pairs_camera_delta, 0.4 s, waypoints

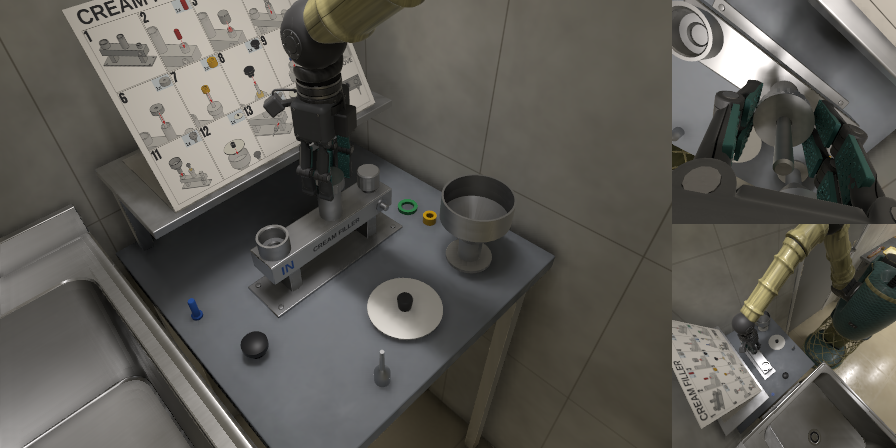R -14 -76 788, 6 72 69, 47 -63 62, 52. Camera 666, -7 -72 -69

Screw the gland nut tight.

position x=+0 y=+0 z=+0 rotation rx=+0.5 ry=+7.5 rz=+6.4 grip=-10
